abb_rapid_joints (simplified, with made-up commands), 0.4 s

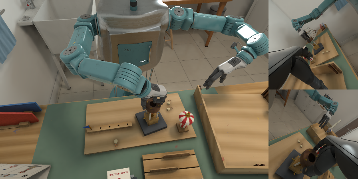R joints 108 11 -74 59 111 -81 -49, 592 6 150, 0 -1 -100, -14 99 -1, 38, tips 15 9 125, 16 80 125, 7 45 63. L joints 82 77 -54 99 127 -69 -53, 509 314 133, 8 -25 -97, -33 91 -26, 96, tips 15 12 123, 21 -106 124, 4 -106 125. Torso joints 160. Base. Camera 942 -124 668, -64 10 -76, 16 99 -1
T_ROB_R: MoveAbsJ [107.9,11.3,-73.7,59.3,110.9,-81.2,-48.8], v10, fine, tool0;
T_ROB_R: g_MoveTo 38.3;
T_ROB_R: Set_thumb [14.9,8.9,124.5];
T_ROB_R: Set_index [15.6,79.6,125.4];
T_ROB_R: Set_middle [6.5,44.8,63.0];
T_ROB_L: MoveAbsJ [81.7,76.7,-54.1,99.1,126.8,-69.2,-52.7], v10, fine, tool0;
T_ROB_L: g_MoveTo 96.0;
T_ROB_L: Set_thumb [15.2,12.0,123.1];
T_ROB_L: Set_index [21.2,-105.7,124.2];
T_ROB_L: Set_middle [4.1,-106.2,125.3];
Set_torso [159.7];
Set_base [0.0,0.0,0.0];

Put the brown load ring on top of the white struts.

T_ROB_R: MoveAbsJ [106.9,11.8,-73.9,60.5,110.1,-80.1,-48.3], v30, fine, tool0;
T_ROB_R: g_MoveTo 23.3;
T_ROB_R: Set_thumb [17.9,28.9,122.5];
T_ROB_R: Set_index [17.2,60.3,122.2];
T_ROB_R: Set_middle [6.6,44.9,62.9];
Set_base [0.0,0.1,0.0];
